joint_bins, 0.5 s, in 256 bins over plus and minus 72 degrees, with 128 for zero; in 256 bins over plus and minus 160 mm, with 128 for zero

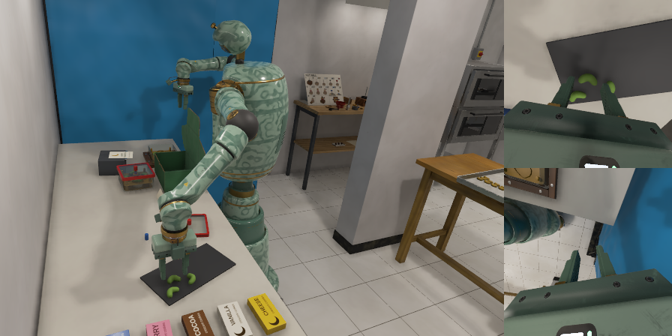R joints 112 69 -108 115 -118 101 -48, 422 -339 220, 1 0 -100, 88 -48 0, 31. L joints 87 117 -126 75 124 -58 90, 61 722 41, 0 0 -100, -82 -58 0, 50. Torso joints 347. Base. Camera -213 1455 715, 11 -91 -40, -98 -16 10

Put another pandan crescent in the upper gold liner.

128 128 128 128 128 128 128 72 132 125 120 125 129 132 125 102 128 128 128 128
